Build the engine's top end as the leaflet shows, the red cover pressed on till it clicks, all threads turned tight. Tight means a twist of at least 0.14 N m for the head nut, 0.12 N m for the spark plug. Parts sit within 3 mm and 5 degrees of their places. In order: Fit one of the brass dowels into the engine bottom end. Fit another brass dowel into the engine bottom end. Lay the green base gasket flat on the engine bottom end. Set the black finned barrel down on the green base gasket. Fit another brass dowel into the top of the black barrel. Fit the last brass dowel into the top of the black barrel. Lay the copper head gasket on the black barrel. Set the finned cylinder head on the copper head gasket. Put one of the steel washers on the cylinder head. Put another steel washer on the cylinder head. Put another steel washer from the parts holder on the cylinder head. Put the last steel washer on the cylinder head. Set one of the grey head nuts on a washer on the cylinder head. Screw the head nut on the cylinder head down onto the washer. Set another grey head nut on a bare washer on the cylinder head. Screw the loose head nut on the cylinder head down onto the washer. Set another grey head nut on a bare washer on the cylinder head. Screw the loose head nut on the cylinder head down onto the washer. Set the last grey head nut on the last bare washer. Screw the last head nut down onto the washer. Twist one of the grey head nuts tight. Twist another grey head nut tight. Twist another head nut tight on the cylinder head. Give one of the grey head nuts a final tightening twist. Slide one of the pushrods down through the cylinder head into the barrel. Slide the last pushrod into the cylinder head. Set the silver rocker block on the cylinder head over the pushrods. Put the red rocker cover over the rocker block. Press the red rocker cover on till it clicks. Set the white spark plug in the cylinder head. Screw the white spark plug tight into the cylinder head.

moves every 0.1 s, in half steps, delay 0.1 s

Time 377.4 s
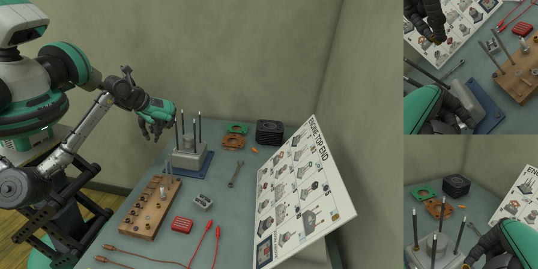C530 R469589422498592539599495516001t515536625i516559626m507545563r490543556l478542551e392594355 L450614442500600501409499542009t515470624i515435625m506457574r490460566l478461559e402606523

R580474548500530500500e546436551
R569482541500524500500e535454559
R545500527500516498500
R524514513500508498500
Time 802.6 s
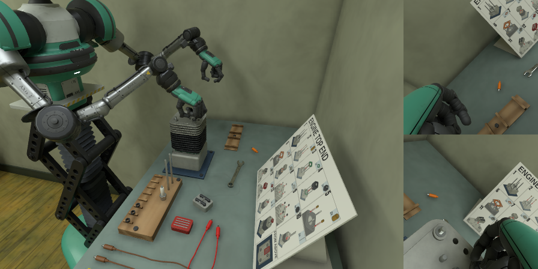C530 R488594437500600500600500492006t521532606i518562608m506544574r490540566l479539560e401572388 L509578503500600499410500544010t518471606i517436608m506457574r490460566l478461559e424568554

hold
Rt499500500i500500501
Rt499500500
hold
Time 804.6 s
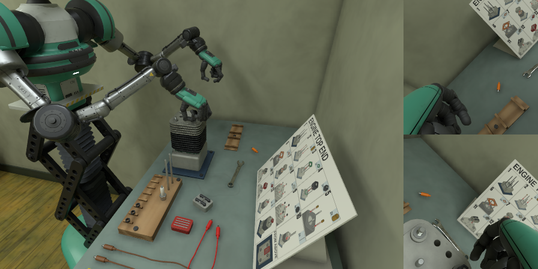C530 R493594432500600499600500491008t514530607i518563608m506544574r490540566l479539560e402571387 L509578502500600500410500544010t518471606i517436608m506457574r490460566l478461559e424568554

R507500527t506503499
R512500521t506504499
R506500515t504505498
R487502509
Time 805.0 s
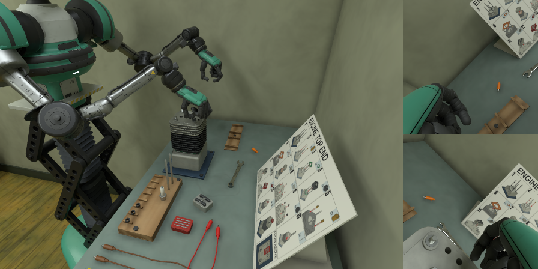C530 R493594437500600500600500492006t519532606i518563608m506544574r490540566l479539560e404570390 L508578503500600500410500544010t518471606i517436608m506457574r490460566l478461559e424568554

R472500503t499499500
R467498496t498498501e484506482
R477498492
R493500491
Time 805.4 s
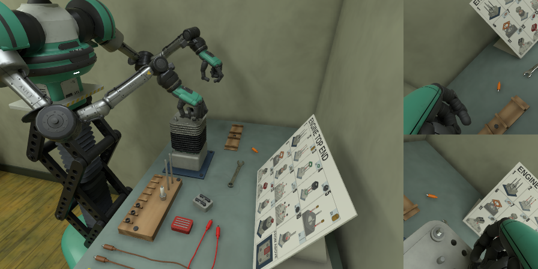C530 R488594437500600500600500492006t519532606i518563608m506544574r490540566l479539560e402572389 L509578502500600500410500544010t518471606i517436608m506457574r490460566l478461559e424568554

R502502486
R504502479
R501502476
R497502472i500499500
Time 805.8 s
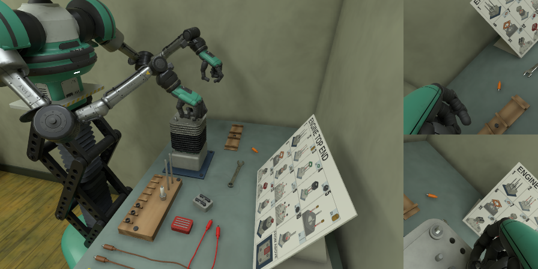C530 R489594437500600500600500493007t518531607i518563608m506544574r490540566l479539560e401571387 L509578503500600499410500544010t518471606i517436608m506457574r490460566l478461559e424568554

R493502471
R490500479
R498500486
R515500490i500498499
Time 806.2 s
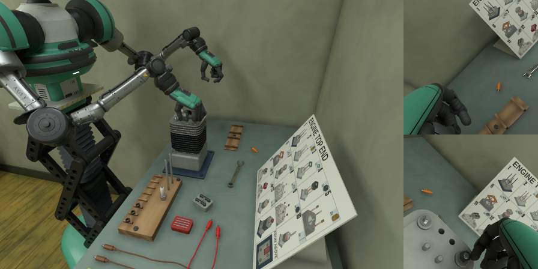C530 R488594431500600500600500492007t518531607i518563608m506544574r490540566l479539560e399572384 L509578502500600500410500544010t518471606i517436608m506457574r490460566l478461559e424568554

R528500497
R532500502i500501500
R521500506i500501500
R503500508
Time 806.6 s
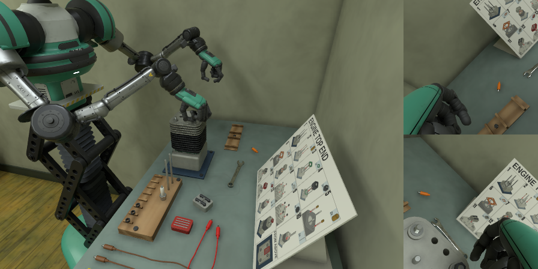C530 R493594431499600500600501492008t517530607i518563608m506544574r490540566l479539560e402570386 L509578502500600500410500544010t518471606i517436608m506457574r490460566l478461559e424568554

R496498515t501501499
R496498521
R499498524t502501499
R501498526t504501499
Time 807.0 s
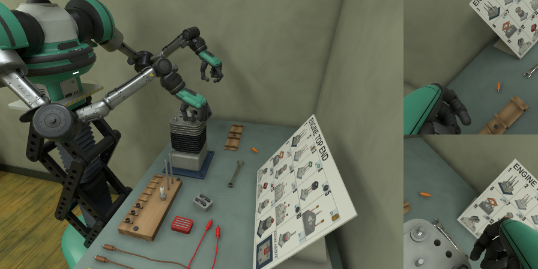C530 R492594433499600499600501491008t513530607i518563608m506544574r490540566l479539560e403570387 L509578502500600500410500544010t518471606i517436608m506457574r490460566l478461559e424568554

R507500527t506502499
R513500523t507503498
R506502515
R487500511t501502498
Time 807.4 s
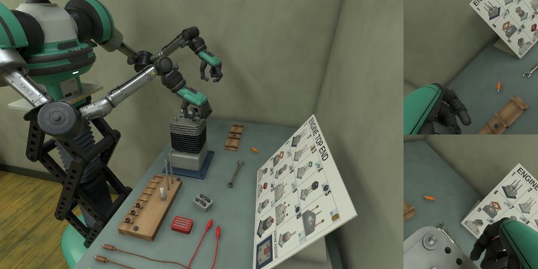C530 R493594437500600500600500492007t519531606i518563608m506544574r490540566l479539560e404570390 L508578503500600500410500544010t518471606i517436608m506457574r490460566l478461559e424568554

R472500503t499500500
R467498494t498499501
R477498490t498499501
R493498491
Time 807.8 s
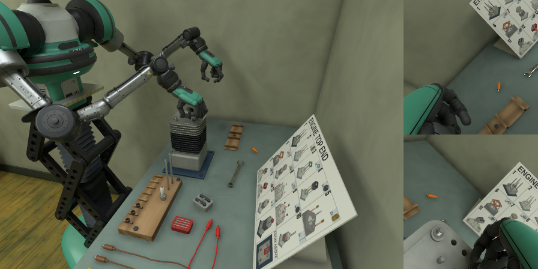C530 R488594437500600500600500492006t519532606i518563608m506544574r490540566l479539560e402572389 L509578502500600500410500544010t518471606i517436608m506457574r490460566l478461559e424568554

R505502487i500499500
R506502481
R501500476
R497500472i499500501
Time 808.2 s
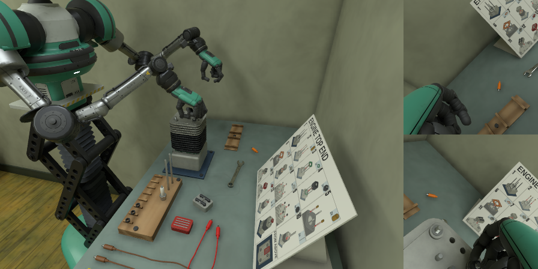C530 R489594437500600500600500493007t518531606i519563607m506544574r490540566l479539560e401572387 L509578503500600499410500544010t518471606i517436608m506457574r490460566l478461559e424568554

R493502469
R489502477
R498502486i500497499
R515500492
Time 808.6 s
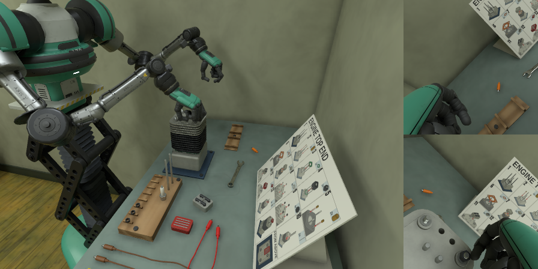C530 R488594431500600500600500492007t518531606i518563608m506544574r490540566l479539560e399572385 L509578502500600500410500544010t518471606i517436608m506457574r490460566l478461559e424568554

R528500497
R532500502
R521498506
R505498508
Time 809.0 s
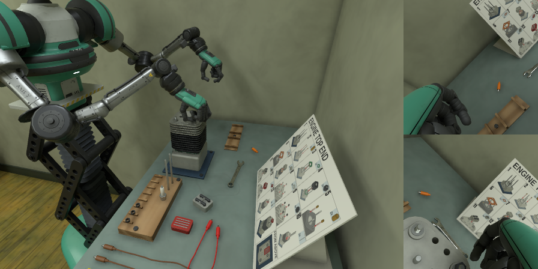C530 R493594431499600500600501492008t516530607i518562608m506544574r490540566l479539560e402570387 L509578503500600500410500544010t518471606i517436608m506457574r490460566l478461559e424568554

R497498508
Rt502502499
hold
Rt503502499
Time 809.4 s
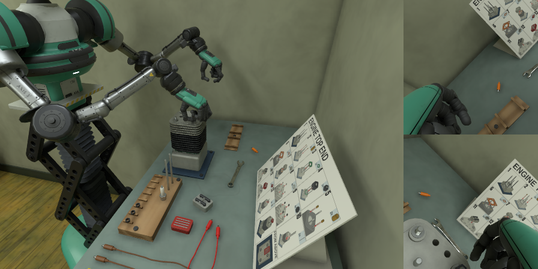C530 R493594432499600500600500492008t516530607i518562608m506544574r490540566l479539560e402570387 L509578502500600500410500544010t518471606i517436608m506457574r490460566l478461559e424568554

Rt503503499
R499500510
R498500516t503503499
R501500524t504503499
R503498528
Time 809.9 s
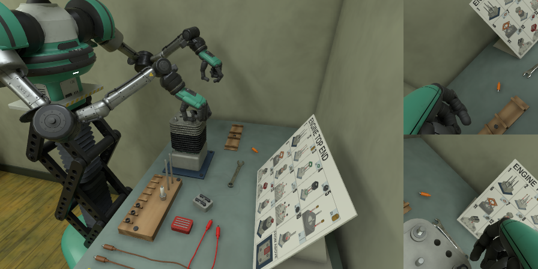C530 R492594432500600499600500491007t514531607i518562608m506544574r490540566l479539560e402571387 L509578502500600500410500544010t518471606i517436608m506457574r490460566l478461559e424568554

R507498529t507503499
R511500527t509504498
R506504517t506505497
R489502509t500502499
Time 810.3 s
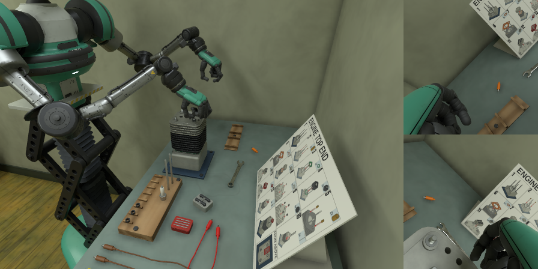C530 R493594437500600500600500492005t521532606i518562608m506544574r490540566l479539560e404570390 L508578503500600500410500544010t518471606i517436608m506457574r490460566l478461559e424568554

R472500501t497499500e489506487
R465498494t496498501
R477498490
R493500491
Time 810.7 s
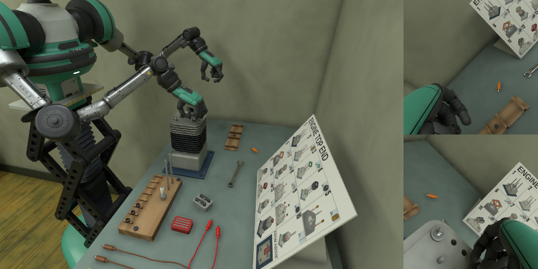C530 R488594437500600500600500492006t518532606i518562608m506544574r490540566l479539560e402571388 L509578502500600500410500544010t518471606i517436608m506457574r490460566l478461559e424568554

R504500485i500499500
R504500479
R501500474
R497500470
